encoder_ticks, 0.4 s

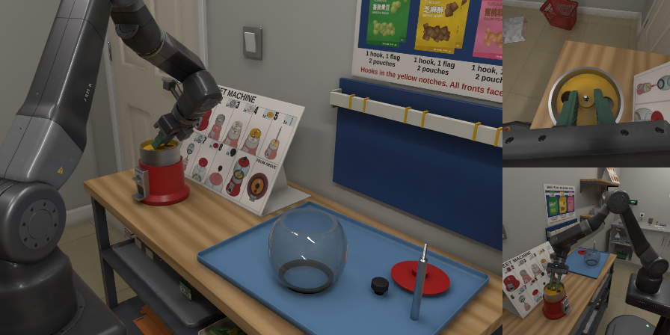R joints -26 46 72 51 63 76, 529 359 155, -17 69 -71, 97 25 1, 23. Torso joints 455. Base. Camera -74 -699 560, 61 70 -37, 75 -66 0
1749,2569,2867,2633,2760,2918,23,455,0,0,2048

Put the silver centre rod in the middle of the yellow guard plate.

1748,2569,2868,2632,2758,2917,36,455,0,0,2048
